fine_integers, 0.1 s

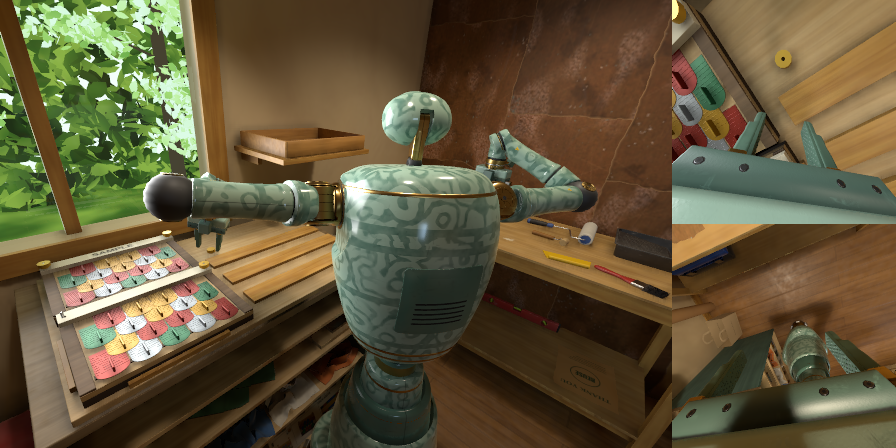R 337 -431 240, 0 1 -100, -86 -50 -1, 110. L 302 557 99, 21 15 -97, -16 -97 -19, 50. Base. Camera -611 336 567, 90 -19 -40, -18 -98 6
33674,-43124,24038,-27158,15632,-10,11000,30236,55695,9889,-29412,2657,-2872,5044,0,0,0

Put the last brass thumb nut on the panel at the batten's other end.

33683,-43124,24045,-27158,15632,-11,11000,33763,55610,9775,-28900,-2925,-4914,5044,-3,3,3
